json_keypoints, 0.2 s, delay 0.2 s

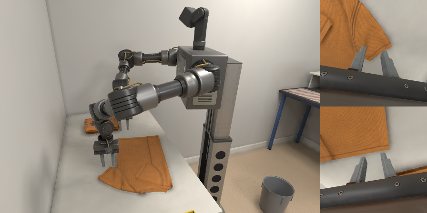R 467 -86 90, -2 0 -100, 100 9 -2, 32. L 515 263 90, -1 0 -100, 100 8 -1, 35. Base. Camera 346 1066 730, -9 -92 -39, -100 8 2
{"right": {"points": [468.9, -85.4, 210.0, 440.9, -87.9, 90.4, 493.0, -83.3, 89.6]}, "left": {"points": [516.8, 262.3, 209.9, 542.6, 264.9, 89.6, 488.2, 260.3, 90.2]}, "base": [0.0, 0.0, 0.000]}

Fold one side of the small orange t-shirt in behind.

{"right": {"points": [496.1, -83.6, 211.3, 469.5, -85.8, 91.4, 521.6, -81.2, 91.1]}, "left": {"points": [552.6, 253.6, 211.0, 579.7, 256.5, 91.0, 525.3, 251.8, 91.0]}}
